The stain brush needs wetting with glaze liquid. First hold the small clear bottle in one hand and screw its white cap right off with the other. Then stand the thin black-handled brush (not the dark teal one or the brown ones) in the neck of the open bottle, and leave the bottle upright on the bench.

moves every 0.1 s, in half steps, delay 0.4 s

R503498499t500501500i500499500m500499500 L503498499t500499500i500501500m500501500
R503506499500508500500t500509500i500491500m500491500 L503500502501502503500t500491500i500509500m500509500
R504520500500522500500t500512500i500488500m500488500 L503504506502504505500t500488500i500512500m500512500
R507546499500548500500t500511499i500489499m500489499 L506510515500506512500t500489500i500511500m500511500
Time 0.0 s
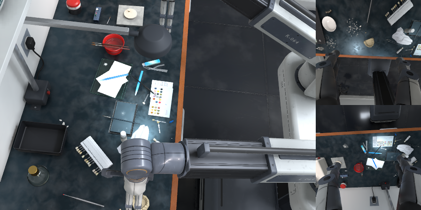C562 R514703452500600500491500400126t500425646i512574647m488574647e536651444 L493725313500600500509500600126t500575645i512426647m488426647e518670315

R510572499500576500500t500508499i500490499m500490499 L506518522499510518500t500492500i500511500m500511500
R513594498500598500500t500506500i500489500m500489500 L508528530501514523500t500494500i500511500m500511500
R512604500500608500500t500506500i500488500m500488500 L508534534500518528500t500494500i500511500m500511500
R512608500500614500500t500506500i500488500m500488500 L509538537502518529500t500494500i500511500m500511500
R513610498502614501500t500507500i500488500m500488500 L510538540504518530500t500493500i500511500m500511500
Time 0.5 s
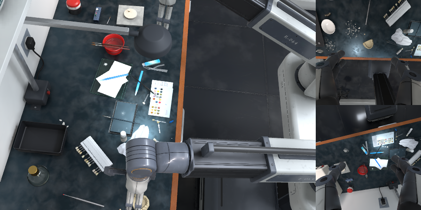C562 R515712452500600500460500408103t500439645i512559647m488559647e537659444 L494728315493600500513501599104t500561646i512440647m488440647e523673317

R514610499502614501500t500508500i500488500m500488500 L508538539507518532500t500492500i500511500m500511500
R513608498501614503500t500509500i500488500m500488500 L509536537507520532500t500492500i500511500m500511500
R510604494499614502500t500509500i500488500m500488500 L505538537508520530500t500491500i500505500m500505500
R507600488500614500500t500509500i500495500m500495500 L502538538511520529500t500491500i500505500m500505500
R496590470500614500500t500509500i500495500m500495500 L500538537513520530500t500491500i500504500m500504500
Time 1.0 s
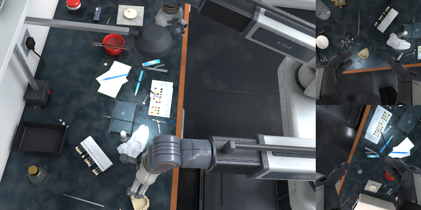C562 R518740452501600500402501481075t500449646i512541647m488541647e541682443 L495738325469595505528503596077t500551646i512457647m488457647e539684322

R484574447502614501500t500512500i500496500m500496500 L501538535513520530500t500495500i500501500m500501500
R470552423502610501500t500504500i500499500m500499500 L501538535514520528500t500491498i500509498m500509498
R459530406499602502500t500509498i500491498m500491498 L499538534515520527500t500496500i500502500m500502500
R451514395499594502500t500504500i500499500m500499500 L499538534518518526500t500491498i500507499m500507499
R449504391499584502500t500510498i500493499m500493499 L501538535519518524500t500500501i500498501m500498501
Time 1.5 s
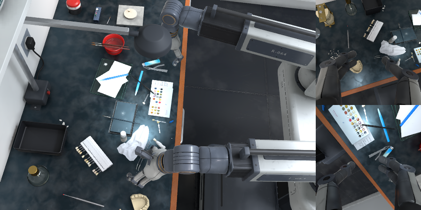C562 R517765446501600500431500572050t500463646i512530647m488530647e541702438 L494748335448583521543504590057t500539646i512465647m488465647e551698323

R448500393500580500500t500520494i500486496m500486496 L504540534520520525500t500501500
R448498393500578500500t500500501i500502501m500502501 L505542535520520525500
R448498393500578500500 L507544536521518523500i500498500m500498500
R449498391499578502500 L506546538522518522500
R448500393499578502500 L505552537524518523500
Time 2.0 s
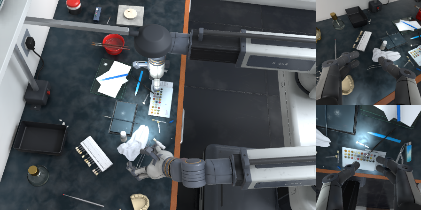C562 R505769421500600500504500600027t500477643i512521645m488521645e530706418 L493758345437565542557503582047t500533645i512469647m488469647e557713321

R448500393499578502500i500502500m500502500 L501556539524516523500
R450498396499574502500 L497556537522512522500
R453498400499572502500 L492554535521508521500
R463498419500558500500 L490544526516504516500
R472498443500542500500 L490530517510502510500
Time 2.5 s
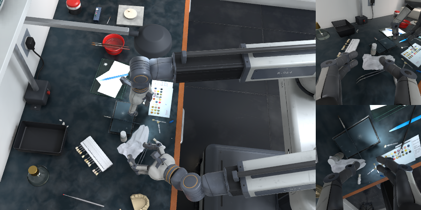C562 R491770393500600500566499575039t500472646i512527647m488527647e516707395 L494771355434542562569500573050t500534645i512467647m488467647e558735319

R487498470499524502500 L495512509504500505500
R495498488
L502498501
hold
hold
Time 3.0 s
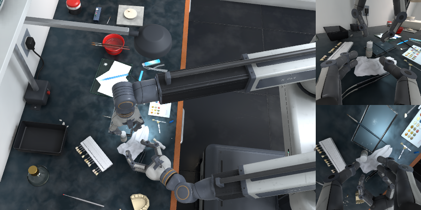C562 R482770375500600501592499539040t500471646i512528647m488528647e507707379 L492781361432526569571500570050t500534645i512467647m488467647e555751320

hold
hold
R503496502 L502494501
R503494502 L503494502
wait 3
L496498507t500496500i500504500m500504500
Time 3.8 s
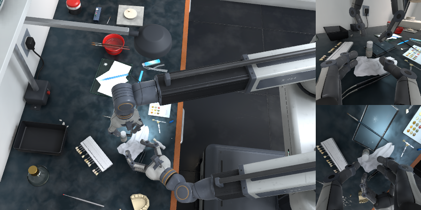C562 R482770375500600500592500539040t500471646i512528647m488528647e507707379 L492781361432526569571500570050t500534645i512467647m488467647e555751320

L487500515t500492499i500507499m500507499
L473504531t500497500i500503500m500503500
L463508541t500490498i500508498m500508498
L460514546t500501500i500499500m500499500
L463518541t500502501
L474518529i500497501m500497501
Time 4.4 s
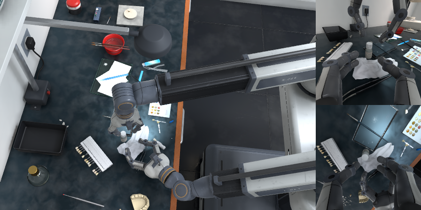C562 R482770375500600500592500539040t500471646i512528647m488528647e507707380 L489781364432526569571500570040t500529645i512472646m488472646e552752323

L486514517
L494510510t500501500
L497506505
L499502502
hold
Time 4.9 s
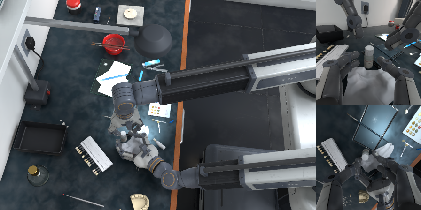C562 R482770375500600500592500539040t500471646i512528647m488528647e507707379 L481786373432526569571500570041t500529646i512471647m488471647e544756330

hold
L502496501500502500500t500496500i500504500m500504500
Lt500495500i500505500m500505500
Lt500495500i500505500m500505500
Lt500495500i500505500m500505500
Lt500495500i500505500m500505500
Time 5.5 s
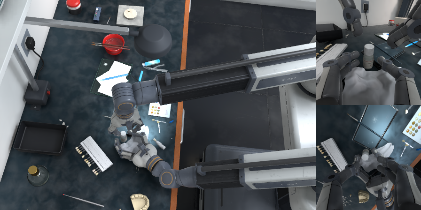C562 R482770375500600500592500539040t500471646i512528647m488528647e507707380 L480787374432526569571500570042t500530645i512471647m488471647e543757330

Lt500495500i500505500m500505500
Lt500495500i500505500m500505500
Lt500495500i500505500m500505500
Lt500499500i500505500m500502500
Lt500493497i500505498m500505498
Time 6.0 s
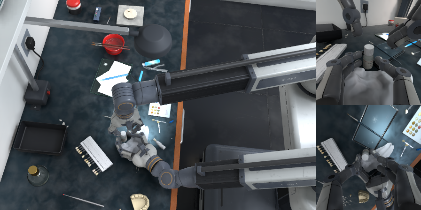C562 R482770375500600500592500539040t500471646i512528647m488528647e507707380 L480787374433526569572500570026t500522645i512479647m488479647e543757330

Lt500480491i500514494m500515494
Lt500469483i500523489m500523489
R503494499 L503494499t500468481i500525488m500525488
R503490499 L503490499t500469482i500526488m500526488
R502484501498500499500 L503480502499492502500
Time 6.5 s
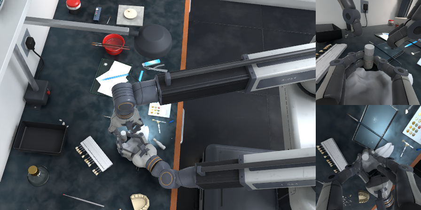C562 R482770375500600500592500539040t500471646i512528647m488528647e507707380 L480787374433526569572500570019t500519645i512483647m488482647e543757330

R502482501 L507474504500484500500t500470483
R502482501 L513476505498476499500
R502486501 L516486504498470499500
L516494504497466498500
L516498504497468496500
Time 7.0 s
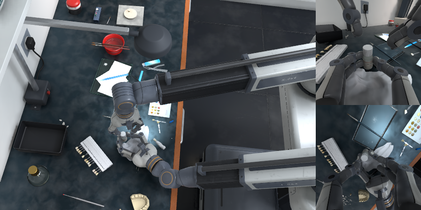C562 R482768375500600500592500539040t500471646i512528647m488528647e507705380 L480785374431526567569500572016t500516644i512483646m488483646e546755332

L513498505499476497500
L508498502501486498500
L504498500500492500500
R501496498
hold
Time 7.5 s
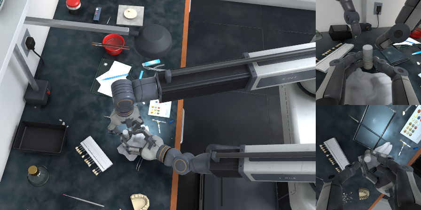C562 R482766375500600499592500539040t500471646i512528647m488528647e507704380 L483782374416529547549500587016t500516644i512483646m488483646e556751342

hold
hold
R502502501502500501500t500506500i500495500m500495500 L500496500499502502500
R502508501 L500496500496502503500
R502516501t500506500i500495500m500495500 L500498500495502504500
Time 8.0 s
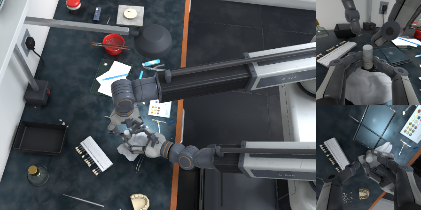C562 R482766375500600499592500539040t500471646i512528647m488528647e507704380 L484783375414529543545500590016t500516644i512483646m488483646e557751344

R500520500t500506500i500495500m500495500 L501498498494502506500t500471484i500527487
R500524500t500506500i500495500m500495500 L501498498
R500524500t500506500i500495500m500495500 L501496498498502503500
R502518501t500506500i500494500m500494500
R502510501t500506500i500494500m500495500 L500498500499500502500
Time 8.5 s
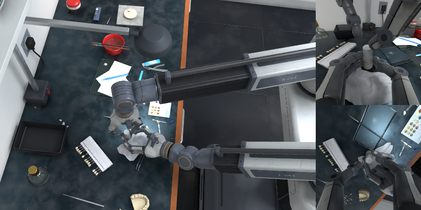C562 R482768375500600500592500539030t500477646i512524647m488524647e507705379 L484783375414528543546503589016t500516644i512483646m488483646e557751343

Rt500506500i500494500m500494500
Rt500501500i500494500m500497500
Rt500508497i500495498m500494498 L503496499
Rt500521489i500486493m500485493
Rt500531480i500477488m500476488
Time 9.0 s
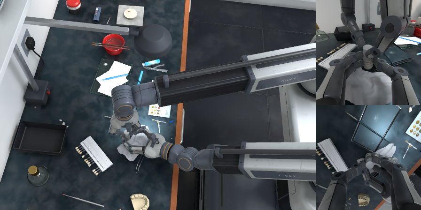C562 R482773375500600500592500539013t500486646i512516647m488516647e506710380 L483783374414527543546506588016t500516644i512483646m488483646e557752343

Rt500533479i500476487m500475487
Rt500531480m500475487
Rt500530481
hold
hold
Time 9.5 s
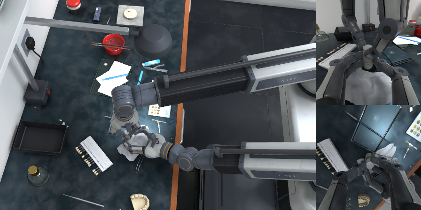C562 R482774375500600500592500539007t500489645i512512646m488514646e506710380 L484783374414527543546506588016t500516644i512483646m488483646e557752343

R502496501500496500500
R503496499500490500500
R503496499500482500500
R503496499500476500500
R503496499500472500500
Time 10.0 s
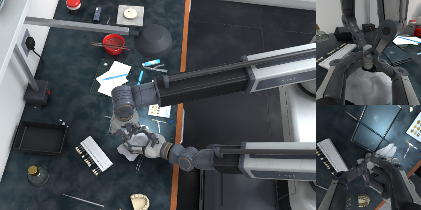C562 R482774375500600500592500539007t500489644i512512646m488514646e506710380 L484783374414527543546506588016t500516644i512483646m488483646e557752343

R503496499500470500500
R503496499500468500500
R503496499500466500500
R503496499499466502500
R502496501499466502500
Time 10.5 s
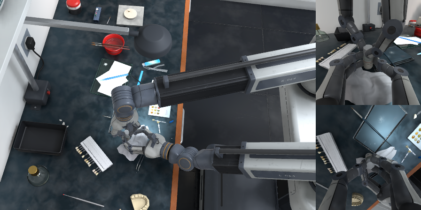C562 R482774375500600500583500555007t500489644i512512646m488513646e506711379 L483783374414527543546506589016t500517644i512483646m488483646e557752343

R502496501500466500500
R500496500500466500500 Lt500473487i500521491m500519493
R501496498500466500500 Lt500474487i500520491m500518493
R503496499500466500500 Lt500471485i500522490m500520492
R503496499500466500500 Lt500468482i500525488m500523490
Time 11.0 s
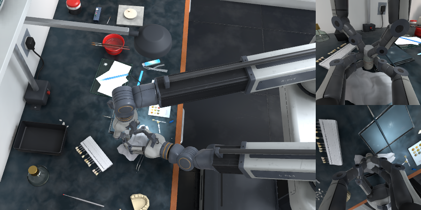C562 R482774375500600500567500575007t500489644i512513646m488513646e507711379 L483783374414527543546506589016t500518645i512484645m488484645e557752343

R503496499499468502500 Lt500470484i500523490m500521492
R503496499499468502500 Lt500475488i500518492m500517494
R503496499500470500500 Lt500474487i500520491m500518493
R501496498500480500500
Lt500477489i500518493m500516494
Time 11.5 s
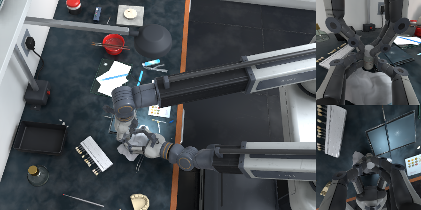C562 R482774375500600501540499592007t500489644i512513646m488513646e507711379 L483783374414527543546506589016t500518645i512485645m488484645e557752343

Lt500475488i500519492m500517493
Lt500472486i500522490m500520492
R502496501 Lt500469483i500524488m500522490
R502496501500484500500 L502496501500504500500t500468482i500525488m500524490
R503496499500456500500 L500496500500510500500
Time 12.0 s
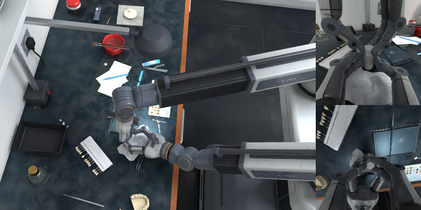C562 R482774375500600500524500597007t500489644i512513646m488513646e507711379 L483783374414527543546506589017t500518645i512484646m488484645e557752343

R504496500500424500500 L499496497499518502500t500470484i500523489m500522491
R507496499499398502500 L499496497499524502500t500476489i500519492m500517494
R506496501499382502500 L499498497500528500500t500477489i500518492m500516494
R506496501500376500500 L498498499503528499500
R506496501500376500500 L498498499502528501500
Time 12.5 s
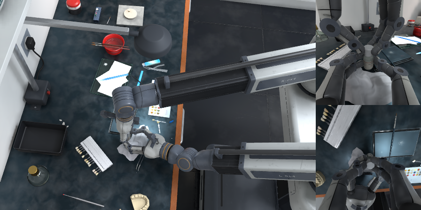C562 R483774375500600501504499600007t500489644i512512646m488513646e507711379 L483782374416527547550506586016t500517645i512484646m488484646e555752341

R505496503500376500500 L498498499500530500500
R505496503500376500500 L498498499500530500500t500474487i500521491m500519493
R504496505501376498500 L498498499500530500500t500471485i500523489m500521491
R504496505501376498500 L498496499500528500500t500468482i500526487m500524489
R502496505500374500500 L497496501500528500500i500525488
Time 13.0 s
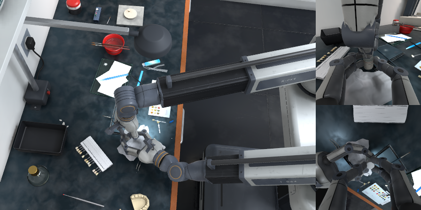C562 R483774375499600500423499564007t500489644i512513646m488513646e509710379 L483783374427527564567506574017t500518645i512484646m488484646e549753333

R500496504498374499500 L496498500500528500500m500523490
R500496504498376499500 L496498500501530503500
R499496502500376500500 L497498498501530503500
R499494502500376500500 L497498501500528500500
R499494502500376500500 L496496500500528500500
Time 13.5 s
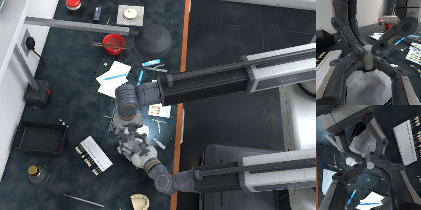C562 R484774376499600500412499452007t500489644i512512646m488513646e509710381 L483783374448527581585506553016t500517645i512484645m488484645e536754324

R498494503500376500500t500529482i500476488m500474487 L497496501500528500500
R497496501500374500500 L497498501500530500500
R498494499502374501500 L497498501500530500500
R499492497502376501500 L495498502502528501500
R499492497500376500500 L496498500502528501500
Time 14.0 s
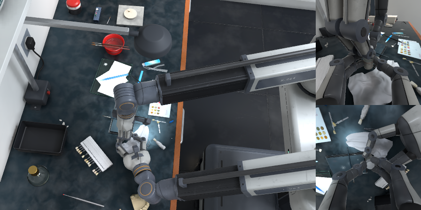C562 R483774377500600499501499400007t500490644i512512646m488514646e508710381 L483783374470527591595506530016t500517645i512484645m488484645e523755319

R499492497500380500500 L497498501500528500500
R500492496500386500500 L497498501500526500500
R502492497500414500500 L498498503500520500500i500524489m500524489
R503496499500456500500 Lt500473486i500520492m500520492
R502496501500486500500 Lt500475488i500518493m500518493
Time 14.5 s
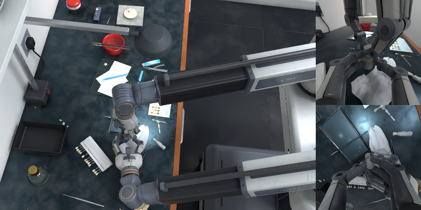C562 R482773376500600500589500455007t500489644i512512646m488513646e506710381 L482783374494527596600506505016t500517645i512484645m488484645e508756317

Lt500472485i500520491m500521491
Lt500469483i500523490m500523490
Lt500474487i500519492m500519492
R503492499 Lt500475488i500518493
R504486500500502500500 Lt500472485i500521491m500521491
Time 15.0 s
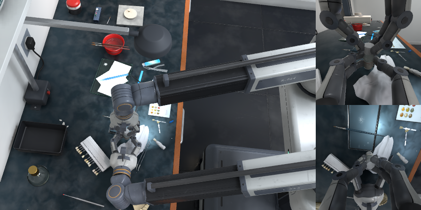C562 R482773376500600500600500503006t500489644i512512646m488513646e506709380 L482783374505527596600506494016t500517645i512484646m488484646e503756317

R505474503500504500500 Lt500475488i500518493m500519493
R508466511500512500500 Lt500472485i500521491m500521491
R521476537500544500500 Lt500473486i500520491
R537494564500576500500 Lt500477489i500517493m500518493
R549508585500602500500 L503496499500496500500
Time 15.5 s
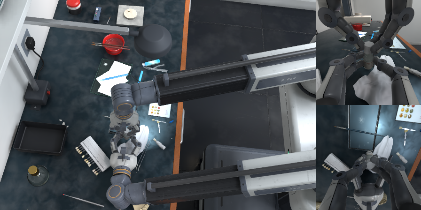C562 R482771376500600500600500502006t500489644i512512646m488513646e507707380 L482783374504527596600506494016t500517645i512484646m488484646e503756317

R553512594500612500500 L501496498500488500500
R555514598500616500500 L501494498500476500500
R555514598500618500500 L500494500498468499500
R556514596500618500500 L501492498498462499500
R556514596501618498500 L499492497498460499500
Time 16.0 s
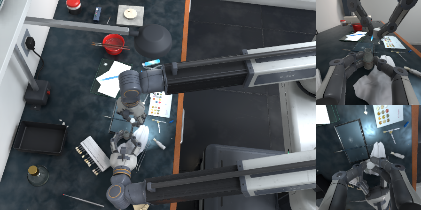C562 R489769389500600500585500448006t500489644i512512646m488513646e516706394 L482783374503527596600506496017t500517645i512484646m488484646e505756317

R555514598501618498500 L499494497498458499500t500475488i500519493
R555514598503618499500 L500494500498458499500t500477489i500518493
R556514596503618499500 L500494500498458499500
R556514596500618500500 L500492500500458500500t500475488i500519492m500519492
R555514595500618500500 L500494500500458500500t500476488
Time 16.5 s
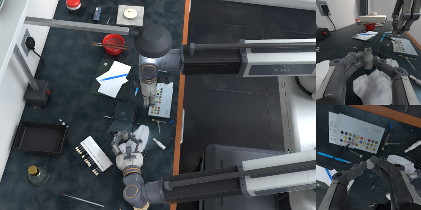C562 R502773411500600499510499400006t500489644i512512646m488513646e527709411 L481782373478528593598505522017t500517645i512484646m488484646e518754318

R552520591500614500500 L500496500498460499500
R541534571501594498500 L500506500498468499500
R527548545501572498500 L500518500500478500500
R513548521503544499500 L500524500500488500500
R505536507502524501500 L500518500t500477489i500518493m500518493
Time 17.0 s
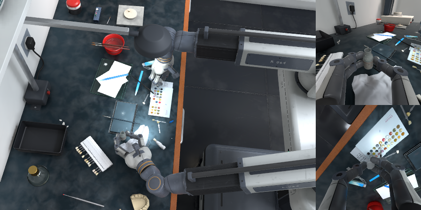C562 R516777436500600499419499441006t500489644i512512646m488513646e540712431 L479781373446529579583504555017t500517645i512484646m488483646e535752325

R502520501502510501500 L503510499
R503510499500504500500 L503506499
hold
R503500499
hold
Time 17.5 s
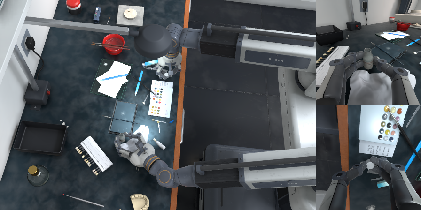C562 R522788447500600500400500494006t500489644i512512646m488513646e545722439 L479786373433530568573504569017t500517645i512483646m488483646e541755330

R501500498500500500500
hold
hold
hold
L501498498
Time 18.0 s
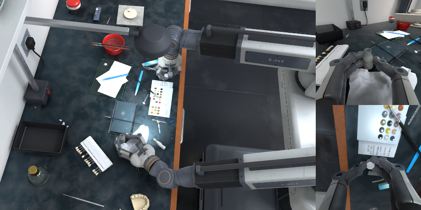C562 R522789447500600500400500495006t500489644i512512646m488513646e545722439 L479786373434530569573504569017t500517645i512483646m488483646e541755330

Rt500528483m500474486
hold
hold
Rt500515493i500487495m500486494
Rt500501500i500499500m500500501
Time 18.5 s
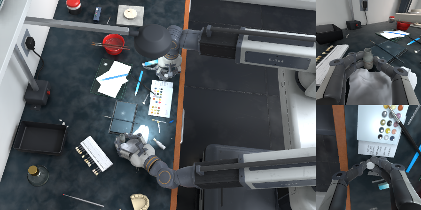C562 R522789447500600500400500496006t500489644i512512646m488513646e545722439 L479786373434530569573504569017t500517645i512483646m488483646e541755330

Rt500499500i500501500m500501500
Rt500498499i500503500m500503500
Rt500497499i500504499m500503499
Rt500493500i500507500m500507500
Rt500492501i500509501m500508501
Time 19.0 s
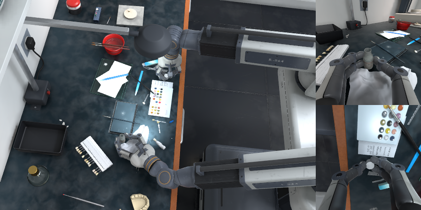C562 R522789447500600500400500496010t500487645i512513646m488514646e545722439 L479786373434530569573504569017t500517645i512483646m488483646e541755330

Rm500507501
Ri500502501m500501501
hold
R502494501
R502490501i500499500
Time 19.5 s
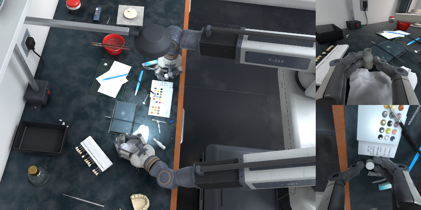C562 R522789447500600500400500495025t500480645i512521646m488522646e545722439 L479786373434530569573504569017t500517645i512483646m488483646e541755330

R500480500
R499468497
R494462494
R486462492
R484472491
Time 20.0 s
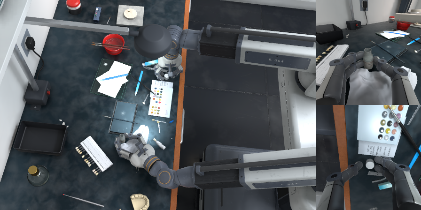C562 R522788447500600500400500495027t500478645i512522647m488522647e545721439 L479786373434530569573504569017t500517645i512483646m488483646e541755330

R486480492
R493488496
hold
hold
hold
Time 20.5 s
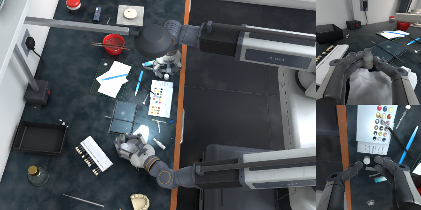C562 R519780445500600500400500495027t500478645i512522647m488522647e542715438 L479786373434530569573504569017t500517645i512483646m488483646e541755330

Rt500497501i500502501m500502501
Rt500484504i500515503m500515503
Rt500468505i500533504m500531504
Rt500456500i500540501m500544500
Rt500466497i500537496m500534497
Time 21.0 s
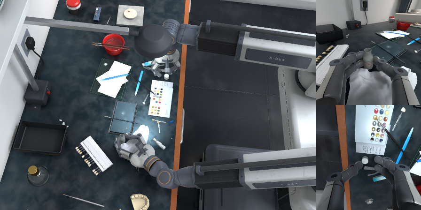C562 R518780445500600500400500495028t500477646i512522647m488522647e542715438 L479786373434530569573504569017t500517645i512483646m488483646e541755330

Rt500480495i500523495m500523495
Rt500490497
hold
Rt500497499
Rt500503500i500497500m500497500
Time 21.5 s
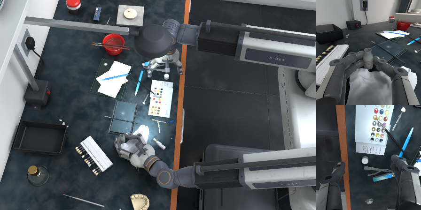C562 R518780445500600500400500495122t500430647i512569648m488568648e542715438 L479786373434530569573504569017t500517645i512483646m488483646e541755330

R499496497500508500500t500512500i500488500m500489500
R496496495502518501500t500512500i500488500m500489500
R490496494502534501500t500510499i500489499m500490499
R486496492500550500500t500507499i500489499m500490499
R483494490500566500500t500505500i500488500m500489500
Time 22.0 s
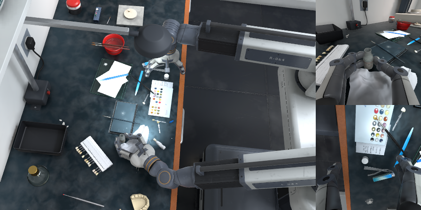C562 R518780445500600500400500497121t500430646i512568647m488568647e542715438 L479786373434530569573504569017t500517645i512483646m488483646e541755330

R479494488500578500500t500505500i500487500m500488500
R476494486500584500500t500506500i500487495m500488497
R476494486500586500500t500508500i500488491m500488494
R477494487499586502500t500509500i500494493m500491492
R476498489499586502500t500509498i500496494m500495493
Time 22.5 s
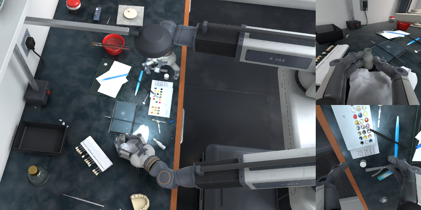C562 R514779443500600500410500543090t500443646i512549646m488551647e538714436 L479786373434530569573504569017t500517645i512483646m488483646e541755330

R475504488500586500500t500509494m500497495
R476510486500586500500t500509490
R477514487502586501500t500506497i500498499m500497498
R477516487502586501500t500509503i500492498m500492498
R476518486500586500500t500499501i500501500m500501500
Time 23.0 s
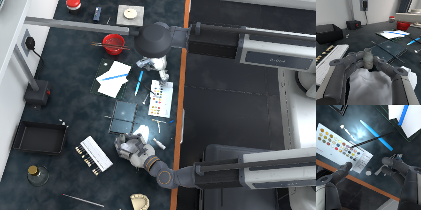C562 R508779440500600500463500593063t500456643i512536637m488537637e532714434 L479786373434530569573504569017t500517645i512483646m488483646e541755330

R476518486499584502500t500501496i500501500m500501500
R479516488499576502500t500497496i500504501m500504501
R483512490500566500500t500499495
R488508493500548500500
R493504496500530500500t500500498i500501500
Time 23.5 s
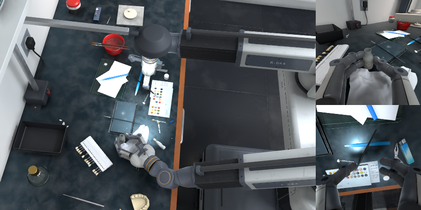C562 R502783437500600500530500595052t500464640i512533635m488533635e526717432 L479786373434530569573504569017t500517645i512483646m488483646e541755330

R498502499500514500500
R500498500502506501500
hold
hold
hold
